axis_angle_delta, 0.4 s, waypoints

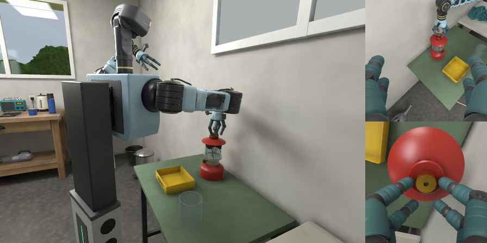R 574 -115 286, 0 0 -100, 100 -8 0, 34, tips 19 -25 132, 19 25 131, -19 19 130, -19 -19 130. L 469 341 675, 35 -71 -62, -92 -39 -7, 112, tips 19 66 131, 19 -66 131, -19 -66 131, -19 66 131. Base. Camera -348 -670 600, 72 65 -23, 67 -74 2

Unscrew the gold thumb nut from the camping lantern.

right position: -1.6 1.2 0.0; rotation: 0.00 0.00 -1.00 64.9; gripper: 3.5; thumb: 0.0 -0.1 0.0; index: 0.0 0.0 0.0; middle: 0.0 0.6 0.1; ring: 0.0 -0.5 0.1
left position: 0.0 0.0 0.0; rotation: 0.99 -0.04 0.15 0.1
base: 0.0 0.0 0.0
